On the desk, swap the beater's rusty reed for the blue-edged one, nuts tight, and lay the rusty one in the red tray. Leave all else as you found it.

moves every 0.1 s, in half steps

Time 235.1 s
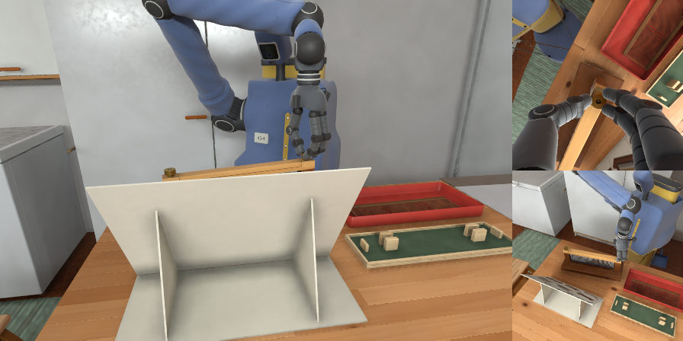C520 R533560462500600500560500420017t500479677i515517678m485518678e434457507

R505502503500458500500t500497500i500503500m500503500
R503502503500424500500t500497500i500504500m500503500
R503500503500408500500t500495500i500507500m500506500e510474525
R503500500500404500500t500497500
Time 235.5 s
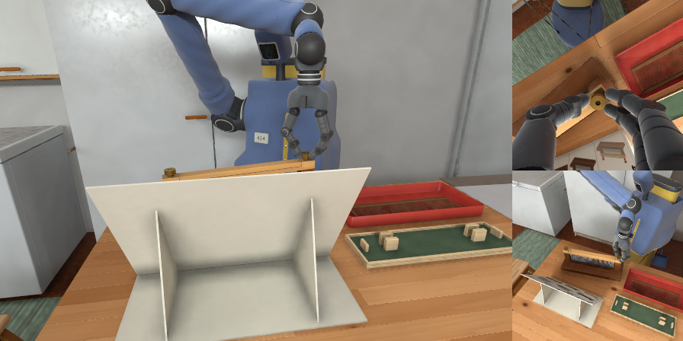C520 R534560462499600500594500466027t500474677i515523678m485523678e436454510

R502502499500404500500e513474528
R502502499500404500500
R502500499500402500500e511474530
R502500499502402499500
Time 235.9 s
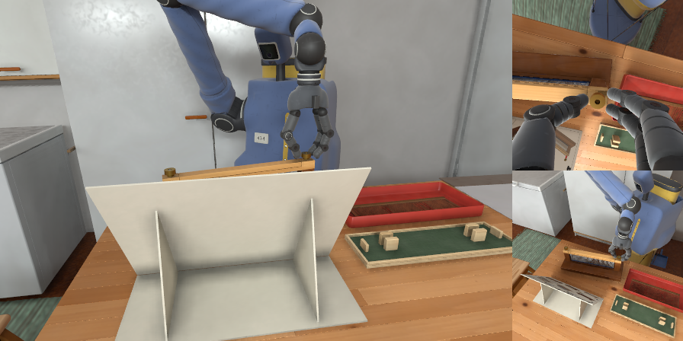C520 R533560461500600500592501540031t500473677i515526678m485526678e439448516

R504500499502402499500e514474530
R504502499499402498500
R504502502499402498500e518474532
R503502500500402500500
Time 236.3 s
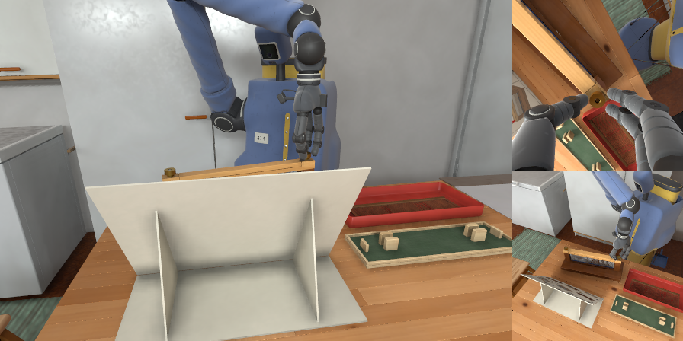C520 R534560461500600500548500588031t500473677i515526678m485526678e443443522

R503500500500400500500
R504502502500400500500e523476531
R504502502499402498500
R504500502499404498500e525476534
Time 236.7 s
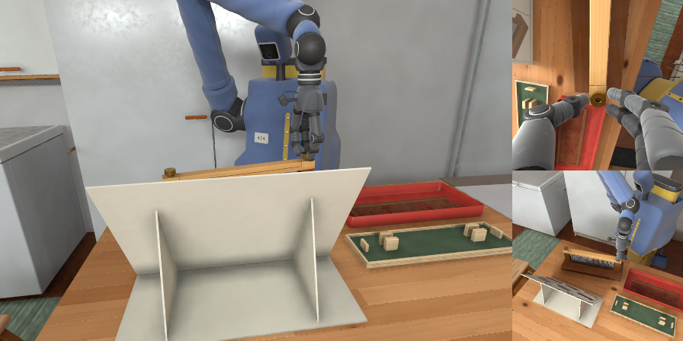C520 R534560461500600500465500594031t500473677i515526678m485526678e448438528

R503500500500402500500
R504500502500402500500
R504502502502402499500e528480531
R503502500502402499500
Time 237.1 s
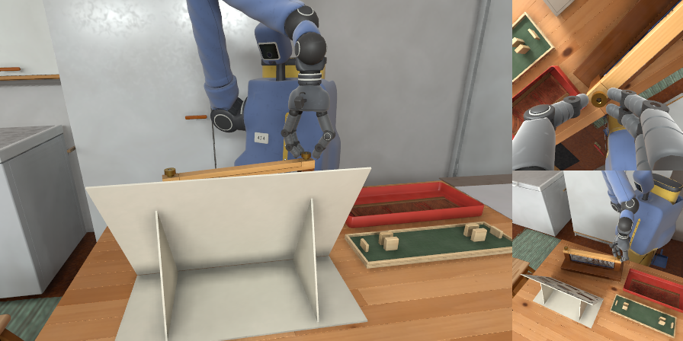C520 R534560461500600500415500552031t500473677i515526678m485526678e455433535

R501500502499400498500
R501502502499402498500e531482534
R503502503500402500500
R503500503500400500500
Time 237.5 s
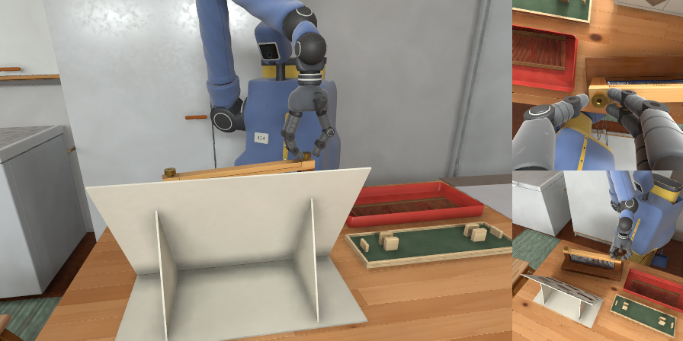C520 R534560462500600500405500469031t500473677i515526678m485526678e463429543

R501500502500398500500e537486532
R501502502502398499500
R501502502502398499500e542488532
R500500500500430500500
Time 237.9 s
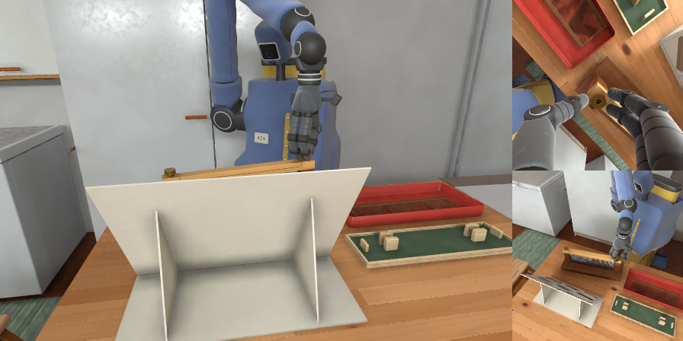C520 R534560462500600501447501415031t500473677i515526678m485526678e472426550

R503500503500472500500
hold
R500502500
hold
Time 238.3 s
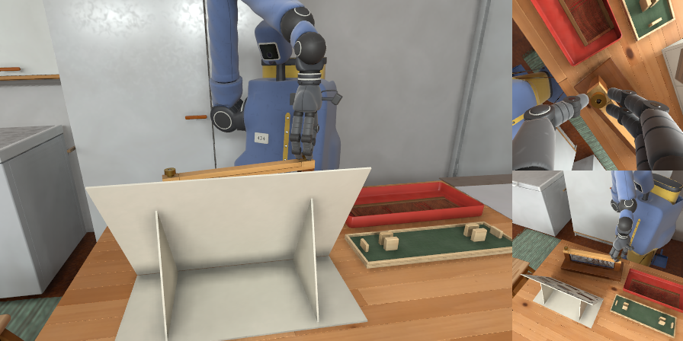C520 R534560462500600501458501409031t500473677i515526678m485526678e474426551

hold
R503502500500494500500t500505500i500495500m500495500e492500496
R503502500500490500500e488502495
R501502502500492500500t500505500i500495500m500495500e492502496
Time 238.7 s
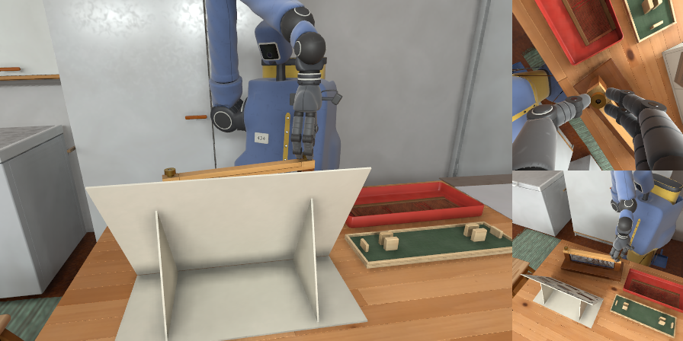C520 R534560462500600501462501407023t500477677i515522678m485522678e472426550

Rt500505500i500495500m500495500e497500500
Rt500500499i500495500m500495500
Rt500499500i500495500m500495500
R503502500t500502500i500499500m500499500
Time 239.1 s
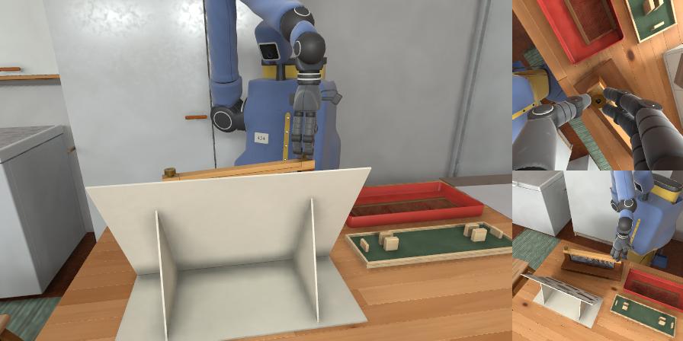C520 R534560462500600501463501407019t500477677i515518678m485519679e472426550

Rt500508498i500497498m500497498
Rt500513496i500494497m500493497
R503502500498508501500t500515494i500491496m500490496e489502493
R503502500498542501500t500513495e467508478
R503502500500578500500t500513495
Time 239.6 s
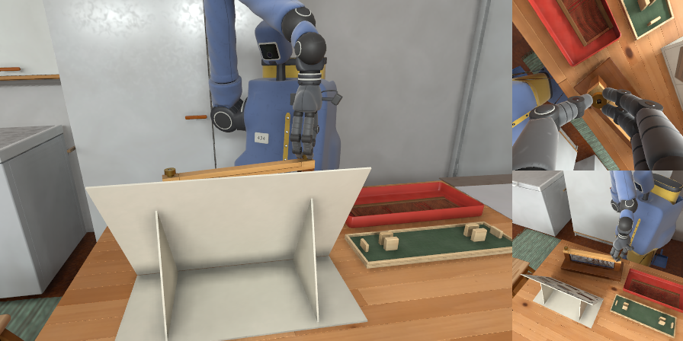C520 R534560462500600500450500413016t500480676i515517677m485518678e469427548

R504500499500594500500
R504500499500598500500
R504502499498602501500e464514472
R503502500498602501500
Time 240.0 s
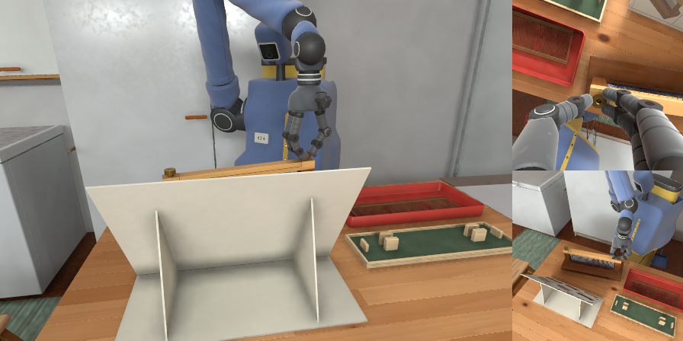C520 R534560462501600500404501470015t500480676i515517677m485518678e459430540

R503500500500600500500
R503502500500600500500e469518469
R503502500501600502500
R503500500500600503500
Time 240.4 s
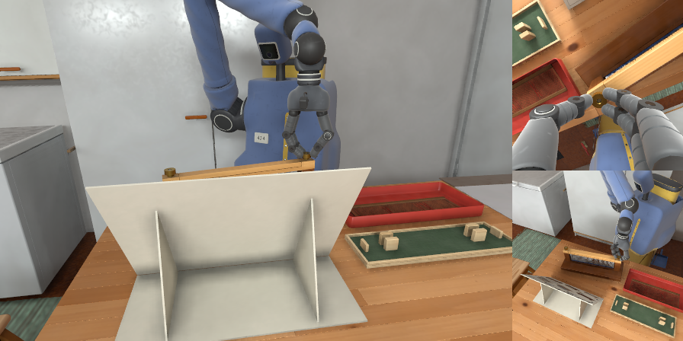C520 R534560461501600500411501545015t500480676i515518677m485518678e452435533

R501502502500602503500e474520472
R503502503500600500500
R503502503500600500500e476522474
R503502503501600502500
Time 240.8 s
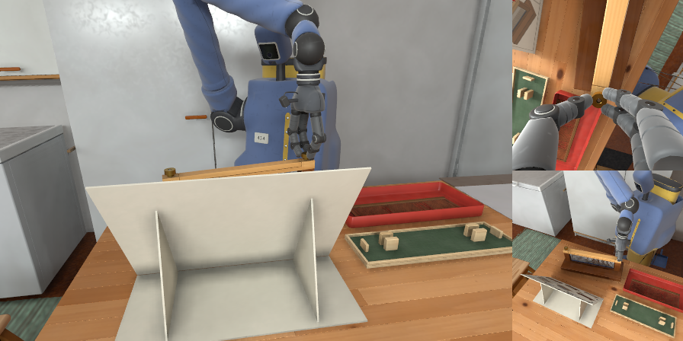C520 R534560461501600500468501595015t500480676i515518677m485517678e445440526

R503502503500600503500
R503502503500598503500e483522473
R504502505500596500500
R504502505500594500500e484520477
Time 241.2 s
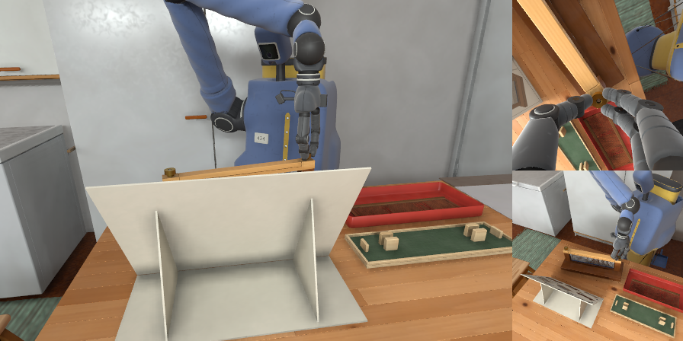C520 R533560461500600499534501594015t500480676i515518677m485517677e440445519

R504502505501594502500
R505502506501596502500
R504502505500596500500e485522476
R504502505500592500500e495510488
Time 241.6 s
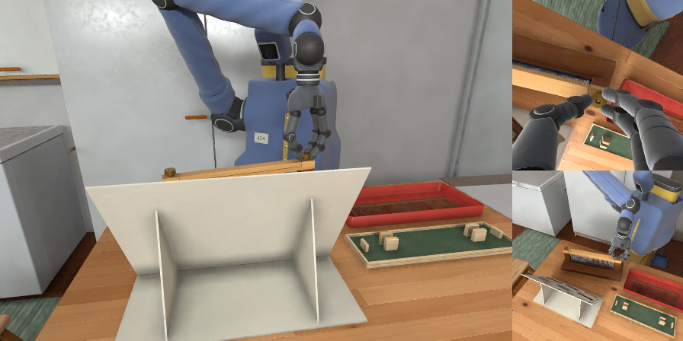C520 R533560461500600499592500539015t500479677i515517677m485516677e437450514

R505502506501588502500e499506493
R507502505501586502500e497512487
R507502505500590500500e492520481
R505502506500594500500e489524478
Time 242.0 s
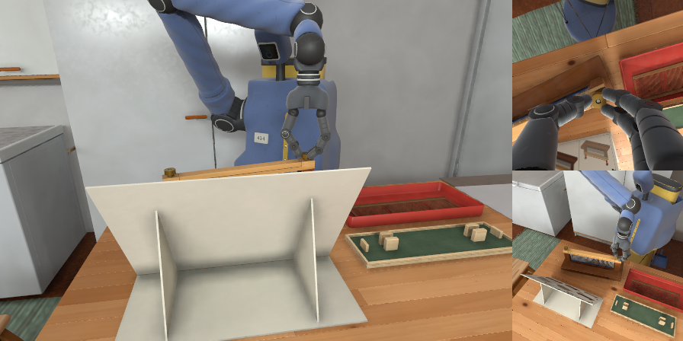C520 R533560461500600500596500471015t500479677i515517677m485516677e436453511

R507502505500594500500e491524476
R507502505500594500500e492522478
R507502505500566500500e494516484
R507502505501526502500
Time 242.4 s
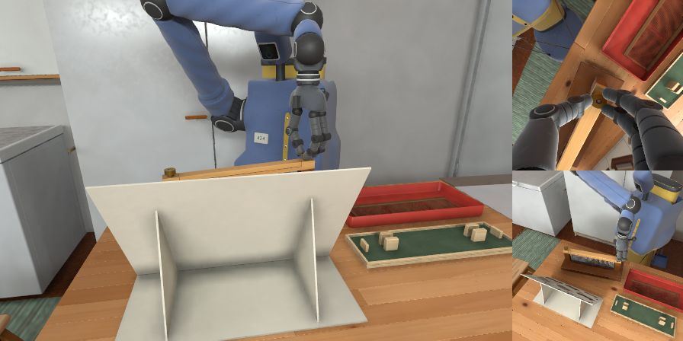C520 R533560462500600500559500419015t500480676i515517677m485517678e434458506

hold
hold
R505502503500494500500t500508497i500495498m500494498
R505502503500492500500t500502500i500499500m500499500
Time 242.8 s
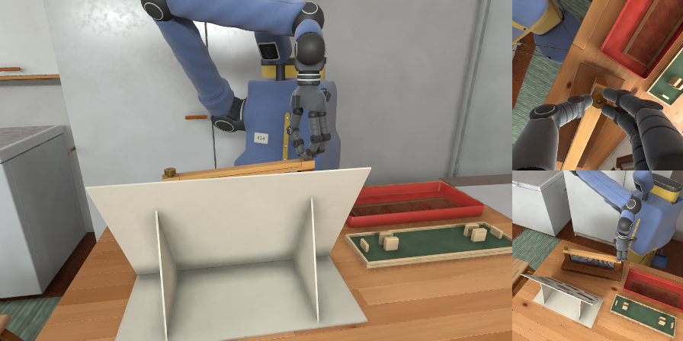C520 R533560462499600500558500418015t500480676i515517677m485518678e434458506

R505502503500494500500t500499500i500501500m500501500
R504502502500490500500t500497500i500502500m500502500
R503502500500456500500t500496500i500503500m500503500
R503502500500422500500t500495500i500505500m500505500e505480519
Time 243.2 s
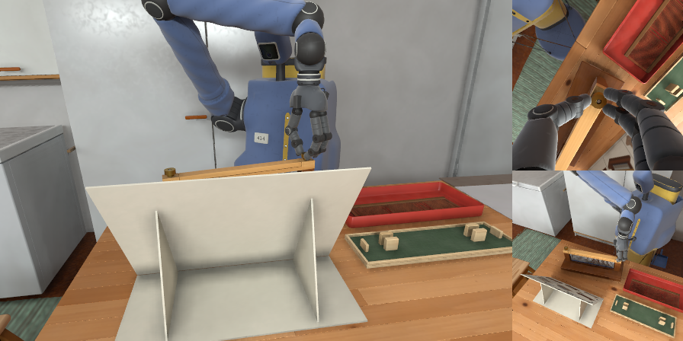C520 R533560462499600500570500429021t500477677i515520678m485520678e434457507

R502502499502408499500i500505500m500506500
R502502499502406499500i500504500m500504500e509476526
R502502499500404500500
R503500500499402498500
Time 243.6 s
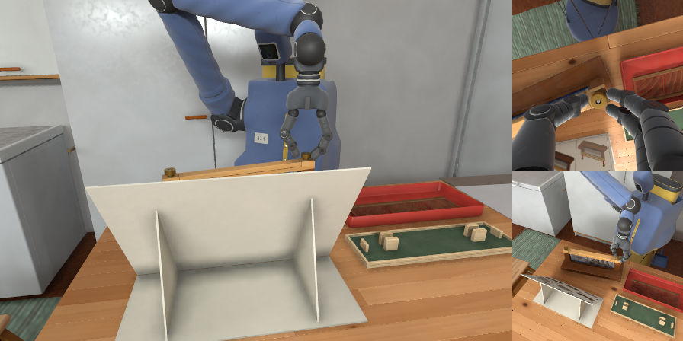C520 R533561461499600500600501494030t500473677i515525678m485525678e437452512

R503502500500402500500e510474528
R502502499500400500500i500501500
R504500499500402500500e516474528
R503500500500404500500
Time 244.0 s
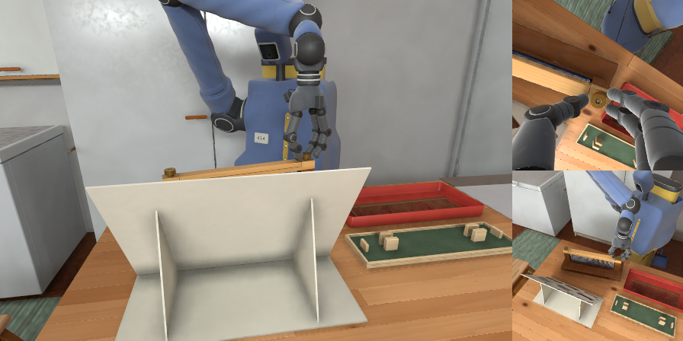C520 R533560461500600500576500564030t500473677i515526678m485525678e440447518

R503502500500404500500e517474530
R503502500502402499500
R506500501502400499500e518474532
R503502500499400498500
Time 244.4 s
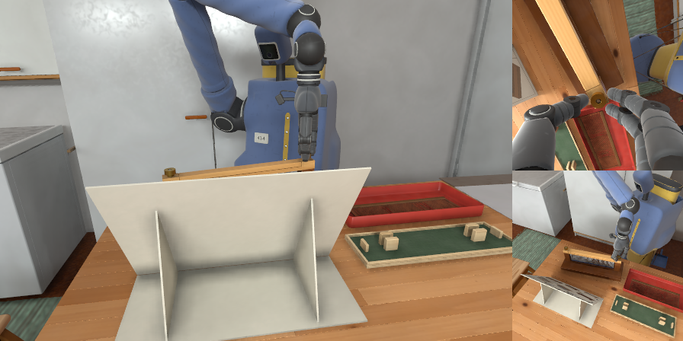C520 R534560461500600500512500599030t500473677i515526678m485525678e445441524

R504502502499402498500e522476533
R504502502500402500500
R504500502500402500500
R504500502500402500500e524478532
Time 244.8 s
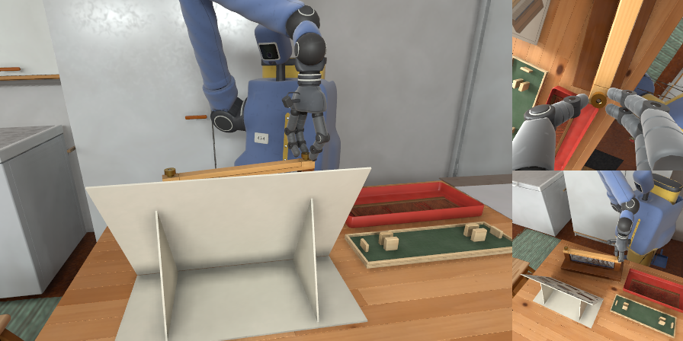C520 R534561461500600500440500580030t500473677i515526678m485525678e450436531

R504500502500402497500
R501502502500402497500e530478533
R501502502500402500500
R504500502500402500500
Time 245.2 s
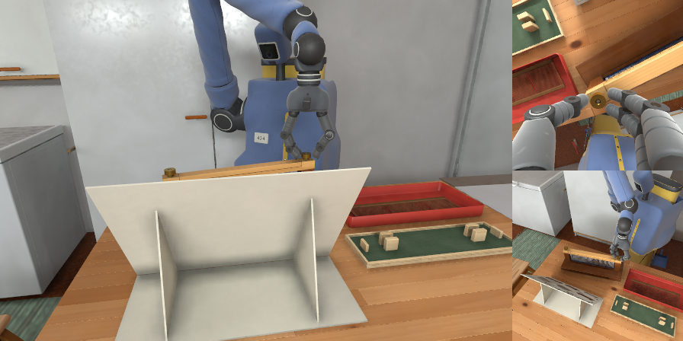C520 R534561461500600500401500516030t500473677i515526678m485525678e458431538

R504500502500402500500
R501502502499400498500e532484533
R501500502500398497500
R501500502502398499500
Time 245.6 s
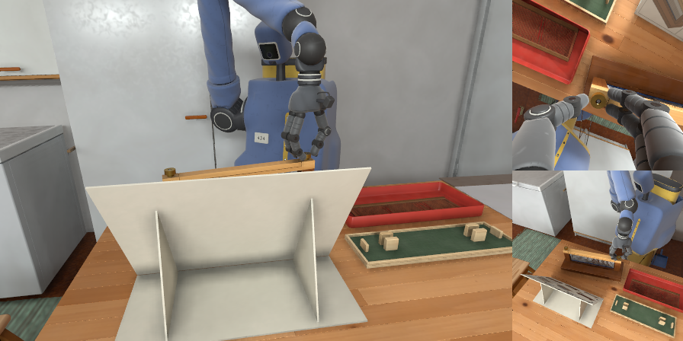C520 R534560461500600501418501443030t500473677i515526678m485525678e465428545

R501502502500398500500e544486534
R501502502500428500500
R503500503500470500500
hold
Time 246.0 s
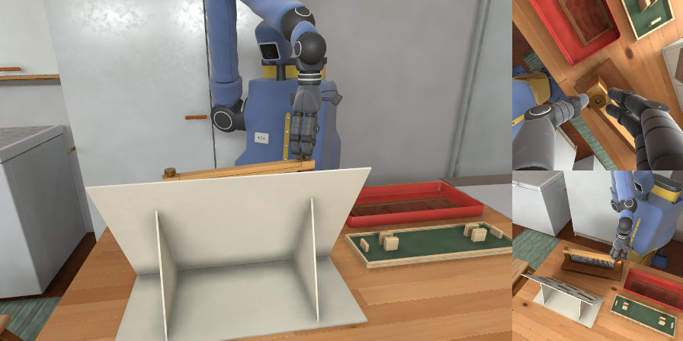C520 R534560462500600501458500409030t500473677i515526678m485525678e472426550

hold
R503502503500496500500t500502500i500499500m500498500e493500498
R503502503500490500500t500506500i500496500m500495500e488502495
Re492502496
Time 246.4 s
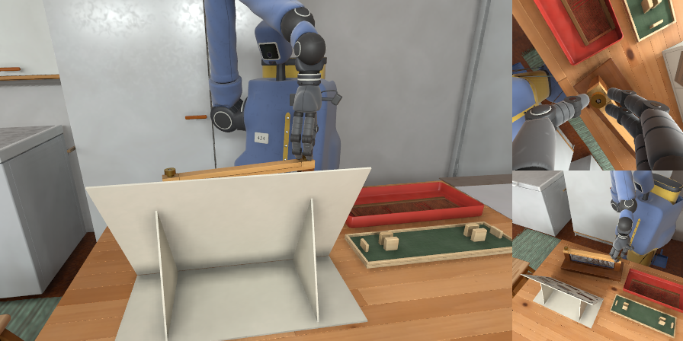C520 R534560462500600501462500408027t500475677i515525678m485524678e471426549

R501500502500498500500t500506500i500496500m500495500
Rt500501500i500496500m500495500
R503502500i500496500m500495500
R503502500i500496500m500499500
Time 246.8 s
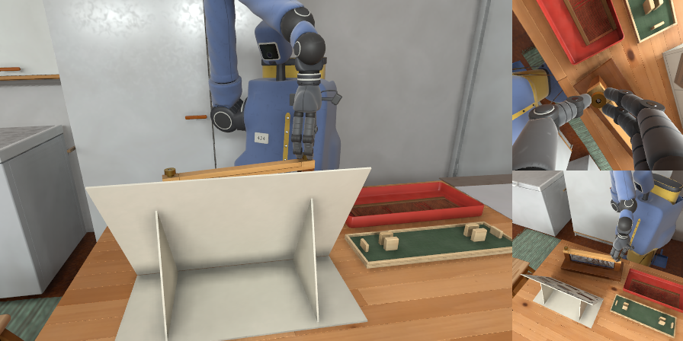C520 R534560462500600501463501407019t500477677i515519678m485519678e470426549

Ri500496500
Ri500496500
R504502502500506500500t500506498i500498499m500496499e489502493
R504502502500542500500t500515494i500492496m500489496e467510476
R503502500500580500500t500521491i500486494m500484493
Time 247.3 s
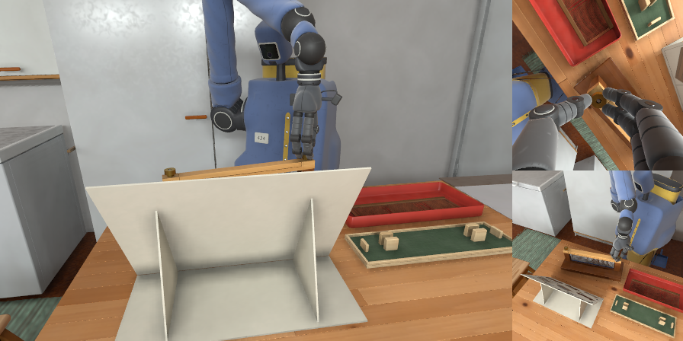C520 R534560462500600501450501413017t500479677i515518678m485518678e467427546

R503502500498596501500t500522490i500483493m500481492
R504502499498600501500t500524489i500482493m500481492
R504500499500602500500m500482493
R502500499501602502500e467518470
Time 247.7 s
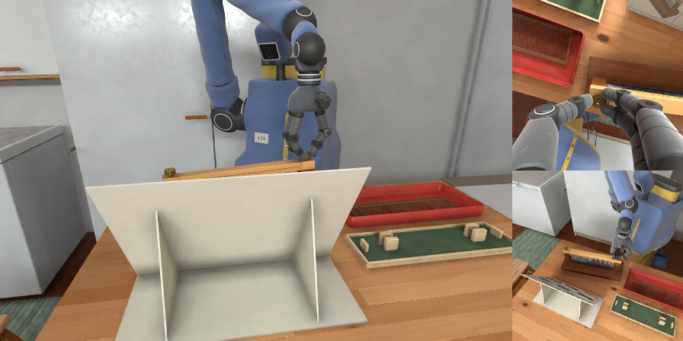C520 R534561462501600500404501471014t500480676i515517677m485516677e457431538

R502502499501602502500
R503502500498602501500
R503500500498600501500e474518472
R503502500501598502500
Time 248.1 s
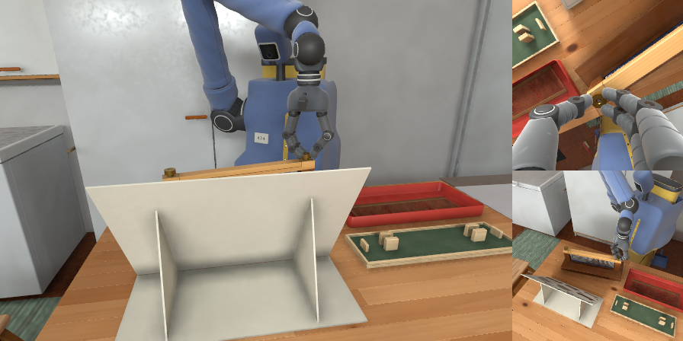C520 R534561461501600500408501539014t500480676i515517677m485516677e450436531

R501502502501598502500e477520472
R501500502498598501500
R501502502498598501500
R501502502501598502500e480520473
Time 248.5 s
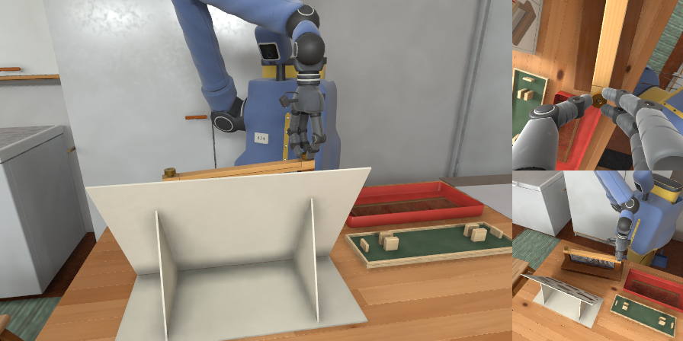C520 R534561461501600499468501595014t500480676i515517677m485516677e444441525

R501502502501598502500
R503502503500596503500
R501502504500596500500e482522476
R501502504500596500500
